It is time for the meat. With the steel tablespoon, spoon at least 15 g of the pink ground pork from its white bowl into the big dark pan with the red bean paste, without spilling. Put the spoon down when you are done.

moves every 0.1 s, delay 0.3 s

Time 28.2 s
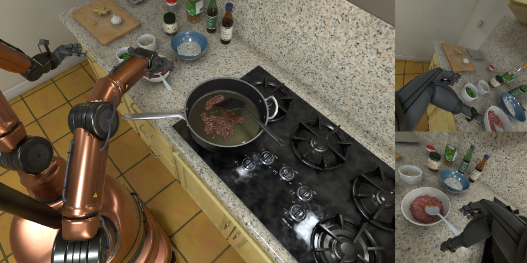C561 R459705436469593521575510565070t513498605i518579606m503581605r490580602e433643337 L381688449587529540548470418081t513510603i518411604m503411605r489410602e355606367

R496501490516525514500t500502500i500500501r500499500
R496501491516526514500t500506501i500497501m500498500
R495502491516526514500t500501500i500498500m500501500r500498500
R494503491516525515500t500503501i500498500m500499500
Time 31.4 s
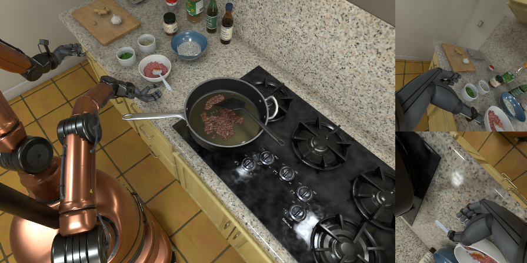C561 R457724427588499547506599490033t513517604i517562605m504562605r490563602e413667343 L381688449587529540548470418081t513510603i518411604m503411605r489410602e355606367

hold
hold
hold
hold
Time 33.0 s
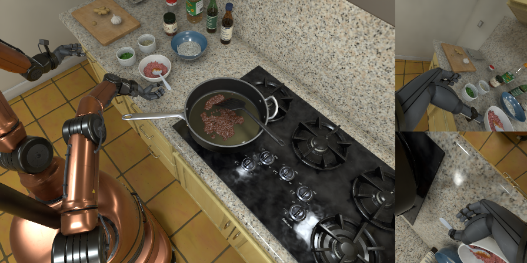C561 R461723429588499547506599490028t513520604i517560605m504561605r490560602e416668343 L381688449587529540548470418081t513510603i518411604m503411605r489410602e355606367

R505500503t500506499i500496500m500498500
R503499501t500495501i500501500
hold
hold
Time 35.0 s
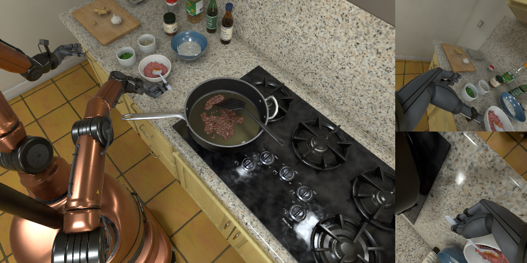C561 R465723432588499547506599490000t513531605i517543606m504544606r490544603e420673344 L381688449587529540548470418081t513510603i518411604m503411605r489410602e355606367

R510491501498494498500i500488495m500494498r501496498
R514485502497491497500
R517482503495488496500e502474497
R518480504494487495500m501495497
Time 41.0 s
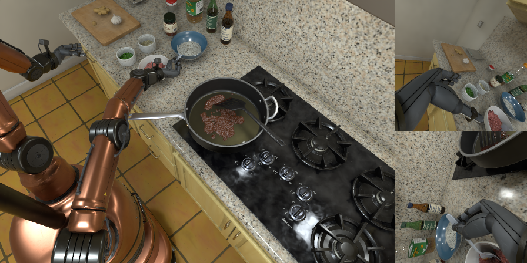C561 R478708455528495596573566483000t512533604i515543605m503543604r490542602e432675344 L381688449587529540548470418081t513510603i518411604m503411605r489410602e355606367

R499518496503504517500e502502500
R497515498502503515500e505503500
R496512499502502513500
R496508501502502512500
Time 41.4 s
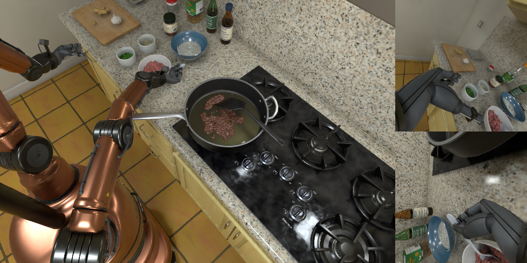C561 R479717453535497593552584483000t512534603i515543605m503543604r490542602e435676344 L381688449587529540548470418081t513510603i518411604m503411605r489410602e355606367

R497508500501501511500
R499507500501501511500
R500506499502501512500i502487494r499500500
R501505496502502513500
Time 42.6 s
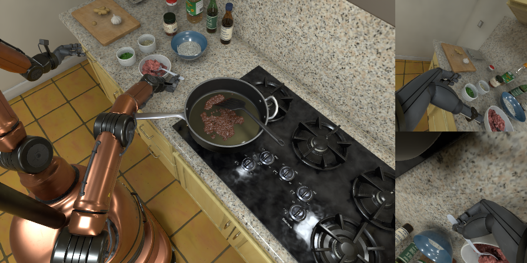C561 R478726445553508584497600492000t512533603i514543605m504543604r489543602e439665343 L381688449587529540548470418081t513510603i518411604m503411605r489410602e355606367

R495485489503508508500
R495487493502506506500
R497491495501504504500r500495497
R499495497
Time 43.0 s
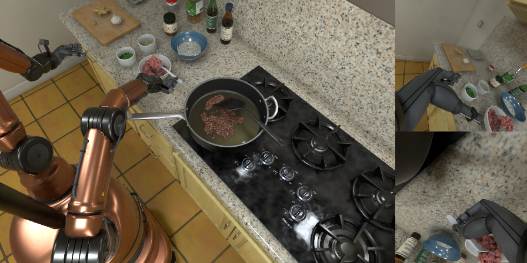C561 R476721439564511576483599499000t512533603i514543605m504543605r490543603e435655341 L381688449587529540548470418081t513510603i518411604m503411605r489410602e355606367

R500498499500501501500
R500499500
hold
R500500500501500500500
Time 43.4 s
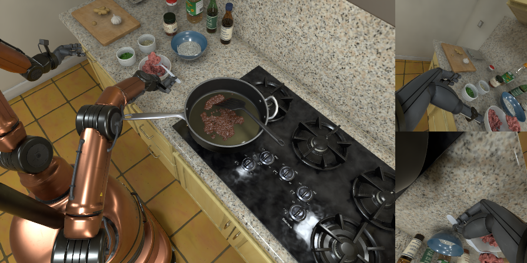C561 R475718437567513573479598502000t512533603i514543605m504543604r489542602e434650340 L381688449587529540548470418081t513510603i518411604m503411605r489410602e355606367

hold
hold
hold
hold
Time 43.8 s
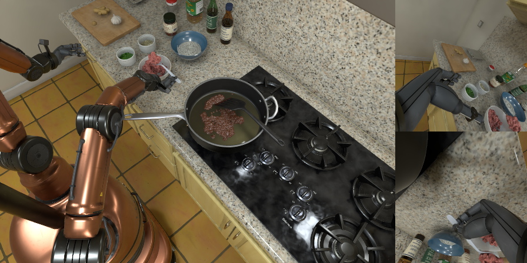C561 R475718437568513572478598503000t511533603i514543605m504543604r489543602e434650340 L381688449587529540548470418081t513510603i518411604m503411605r489410602e355606367

hold
R501492499501500501500
R503485498
R504478497502500501500t503519491m499496498
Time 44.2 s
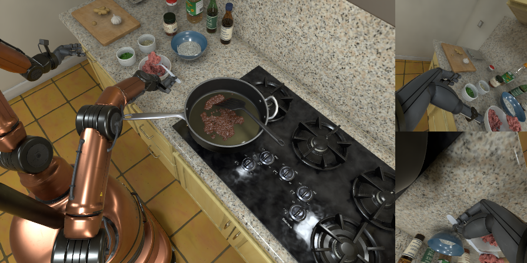C561 R475718437568513572478598503000t512533603i514543605m504543604r489542602e434650340 L381688449587529540548470418081t513510603i518411604m503411605r489410602e355606367

R505474496503500502500
R506471496503500502500
R507470496502500502500
R508470494502500502500
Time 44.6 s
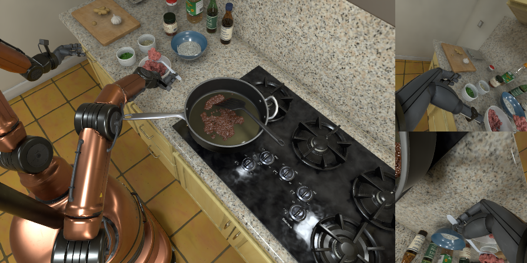C561 R476711436568512573477597505000t512533603i514543605m504543604r489542602e435645338 L381688449587529540548470418081t513510603i518411604m503411605r489410602e355606367

R512472490503500502500
R516476484502500502500e507477484
R522480477501501501500e509477482
R526484473501500501500e512477480
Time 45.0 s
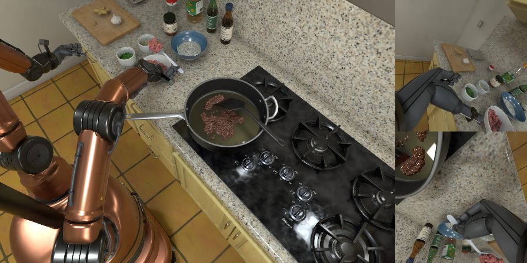C561 R480698434567512573474596508000t511533603i514543605m503543604r489542602e439636333 L381688449587529540548470418081t513510603i518411604m503411605r489410602e355606367

R529489470501500501500e514479479
R530492468
R531494466i502487494m501497499
R532496465
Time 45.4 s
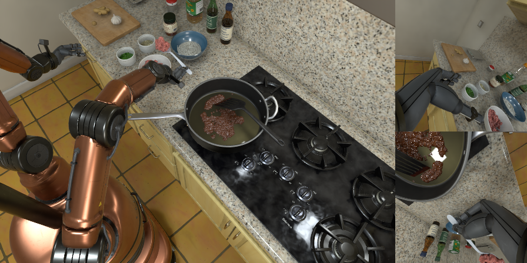C561 R490690423567511573472596510000t511533603i514543605m503543604r489542602e443626325 L381688449587529540548470418081t513510603i518411604m503411605r489410602e355606367

R532497465
R533498464i499492496
R533499464500500500500i498494497m500496498r502494497
R533499465500500499500
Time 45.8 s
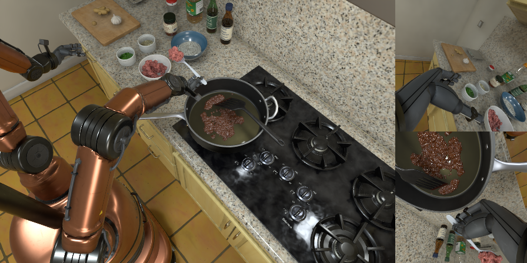C561 R504688408567511573472596511000t512533603i519542605m504544605r489543602e450619315 L381688449587529540548470418081t513510603i518411604m503411605r489410602e355606367

R532499465
R532499464499500499500t502518492i499490496
R532499464
R532500465498500498500
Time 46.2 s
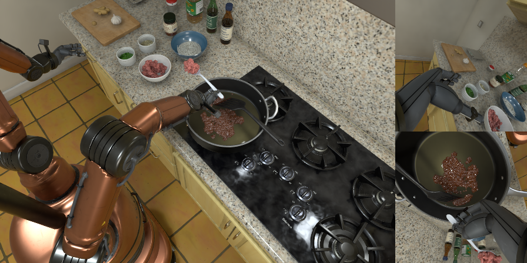C561 R518688392567511573474596510000t512534603i518543605m503544605r490543602e459615305 L381688449587529540548470418081t513510603i518411604m503411605r489410602e355606367

R532501466497500497500t502519492i498492497r500494496
R530502467496500495500
R527505470494500493500
R518509479492500492500i498491496r501496498
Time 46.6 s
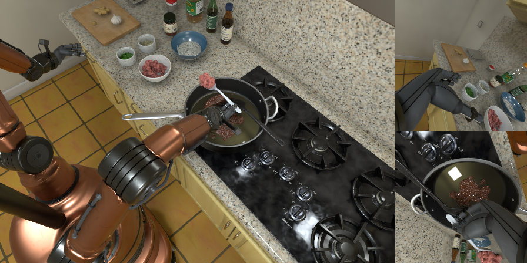C561 R533688376568511573476597507000t513533603i520543605m503544605r490543602e470614292 L381688449587529540548470418081t513510603i518411604m503411605r489410602e355606367

R511510487490500490500
R506507493489500488500e464500546
R503504496489500486500e460506549
R501500498489501486500
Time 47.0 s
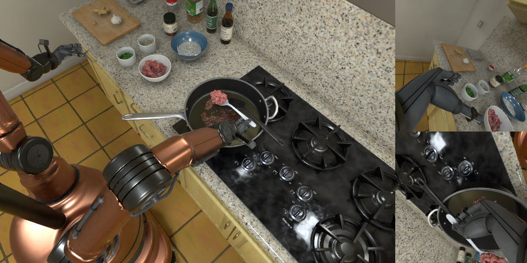C561 R543691364569511572487599497000t513534604i519543605m503544605r489543601e472614289 L381688449587529540548470418081t513510603i518411604m503411605r489410602e355606367

R500497499488501486500
R498495501488501486500
R495494503488500486500
R493493505488500486500
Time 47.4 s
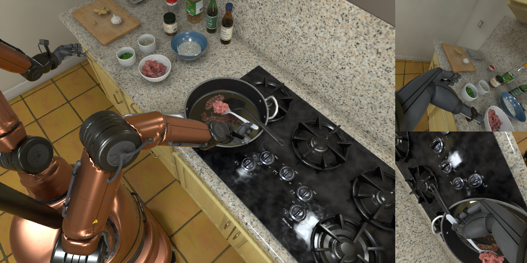C561 R544692363571510570507598479000t513533604i519543605m503544605r489543601e456616309 L381688449587529540548470418081t513510603i518411604m503411605r489410602e355606367

R492492506488501486500
R491492507489501486500
R490492508489500486500
R489491508488500487500
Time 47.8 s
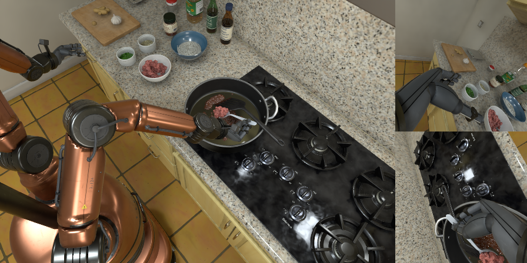C561 R542690365573508568527588461000t513533604i519543605m503544605r489543601e439624324 L381688449587529540548470418081t513510603i518411604m503411605r489410602e355606367

R489490509488500487500t503518492i498490495r501495497
R488490509488500486500
R487490510488500486500
R487490511489500486500
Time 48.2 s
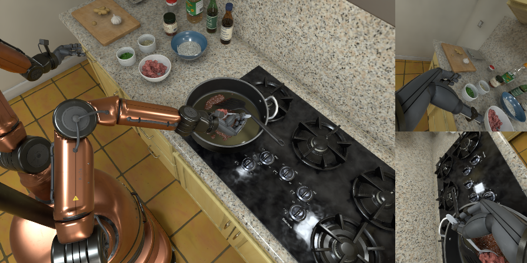C561 R537686369574505567544572446000t513534604i519543605m503544605r489543601e424635333 L381688449587529540548470418081t513510603i518411604m503411605r489410602e355606367

R487490511489500486500
R486492511489500487500
R486494511489501488500
R489496509491501490500
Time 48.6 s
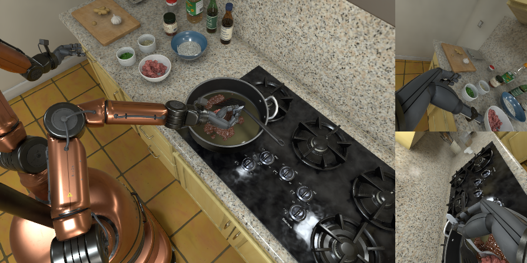C561 R531681373574501567557550435000t513533604i518543605m503543605r489542600e413647338 L381688449587529540548470418081t513510603i518411604m503411605r489410602e355606367

R491498507493500492500
R495499504496500495500
hold
Rt502518492i498488495r501498499
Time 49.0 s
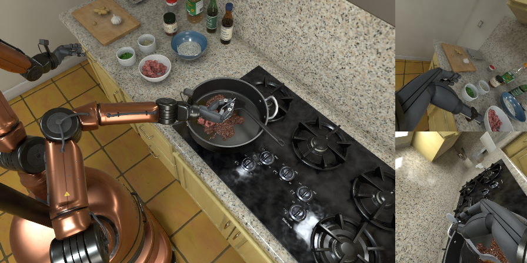C561 R526679378575499566564529429000t514534604i519544605m503543605r489541600e406656339 L381688449587529540548470418081t513510603i518411604m503411605r489410602e355606367

hold
hold
hold
hold
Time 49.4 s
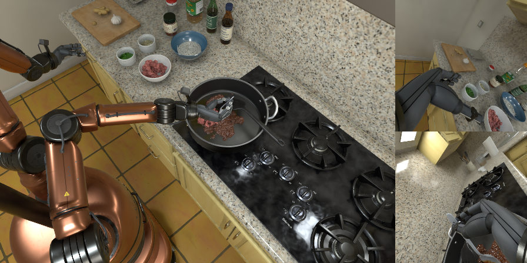C561 R525679379575498566564526428000t514534604i518544605m503543605r490541600e405659339 L381688449587529540548470418081t513510603i518411604m503411605r489410602e355606367

hold
hold
hold
hold
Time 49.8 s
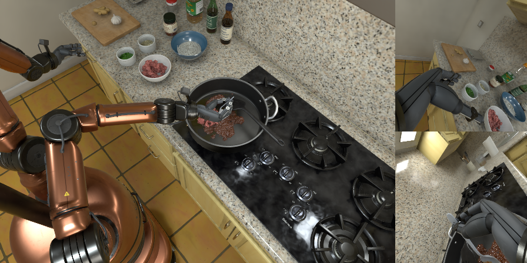C561 R525679379575498566564526428000t514534604i517544605m503543605r490541600e405659339 L381688449587529540548470418081t513510603i518411604m503411605r489410602e355606367

hold
hold
hold
R500491501502499502500
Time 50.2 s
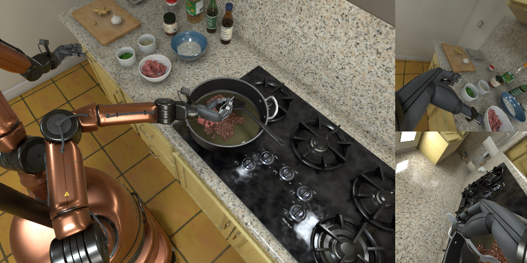C561 R525679379575498566564526428000t514534604i517544605m503543605r490541600e405659339 L381688449587529540548470418081t513510603i518411604m503411605r489410602e355606367

R500482502504498505500
R500475504507497509500
R499471506508497511500t501518492i499487494m500496498r500499499
R496470512508496511500
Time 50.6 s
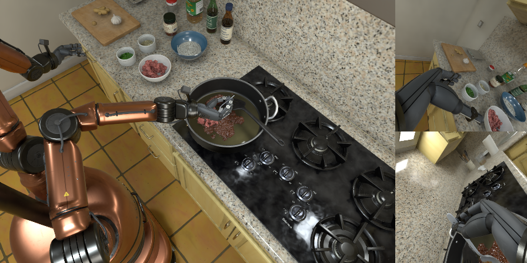C561 R525676379574499567565529429000t513534604i517544605m503543605r490541600e405657339 L381688449587529540548470418081t513510603i518411604m503411605r489410602e355606367

R491474518508495510500e515458478
R482481527506494507500
R475489535503493504500
R471496538502493501500
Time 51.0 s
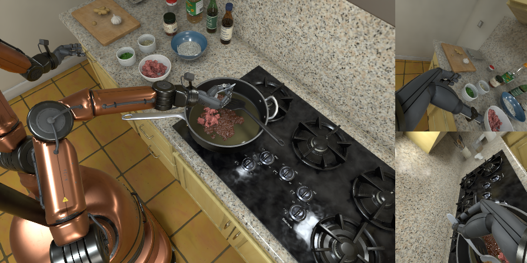C561 R524664383570502571562547437000t512534603i516544605m503543605r490542600e411635331 L381688449587529540548470418081t513510603i518411604m503411605r489410602e355606367

R470500539501494500500i501486494r500499500
R469503540500493499500
R469504540500493498500e495514509
R468505540500493498500e495517511
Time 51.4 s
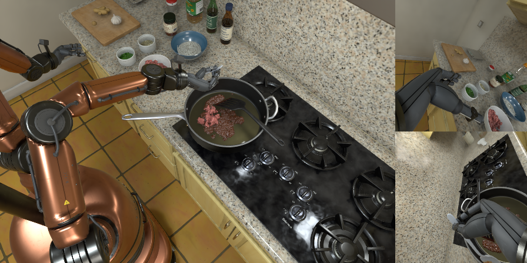C561 R512660399563501578565553446000t512534603i515544605m503543605r490542600e413628327 L381688449587529540548470418081t513510603i518411604m503411605r489410602e355606367

R468505540500493498500i499488494e498517511
R470507539499493497500e500518511
R470510537499494497500e501521512
R471513535499494496500e501524513
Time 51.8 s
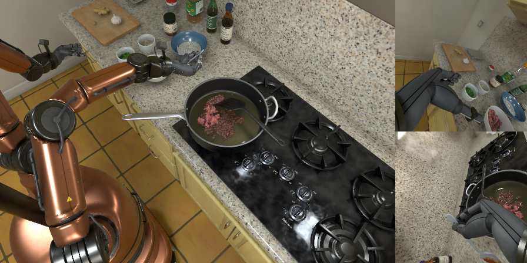C561 R498662417555500584572551453000t513534604i517543605m503543605r490543601e411633330 L381688449587529540548470418081t513510603i518411604m503411605r489410602e355606367

R473516533499493496500i501486493m501495497e501527513
R475520529499493495500
R478524526498494494500
R480524523498494494500i500488495
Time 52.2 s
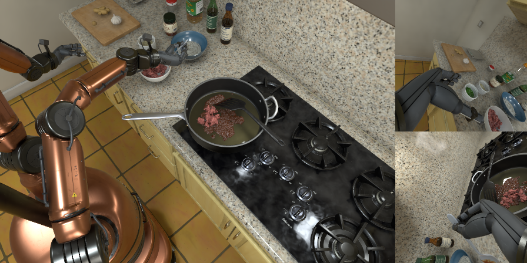C561 R485667434547499588579546459000t512534603i515544605m503543605r490543601e412642335 L381688449587529540548470418081t513510603i518411604m503411605r489410602e355606367

R481523520498495494500
R485518516499496495500
R489513511499497497500
R495507505500498498500
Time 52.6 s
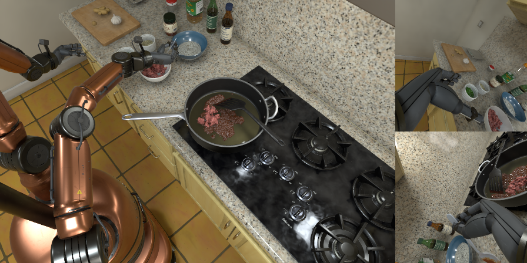C561 R475677446538498592586538465000t513534604i518544605m503543604r490543601e413656340 L381688449587529540548470418081t513510603i518411604m503411605r489410602e355606366

hold
R499499500
hold
R499500500
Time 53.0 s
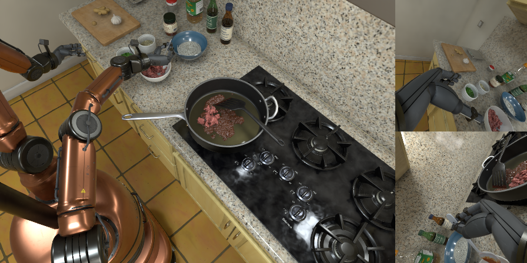C561 R471683450535497594589533468000t513534604i519543605m503543605r490543601e414664343 L381688449587529540548470418081t513510603i518411604m503411605r489410602e355606367

R493505501499500498500
R487510503498500495500
R486513503499500495500
R490516502499500497500
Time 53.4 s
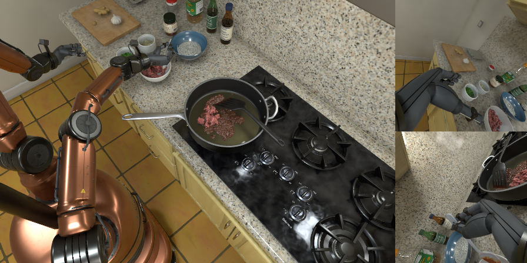C561 R470683450535497594589533468000t513534604i519543605m503543605r490543601e414664343 L381688449587529540548470418081t513510603i518411604m503411605r489410602e355606367

R495517501500500500500
R500518500501501503500
R505519499502502508500
R509519498503503512500
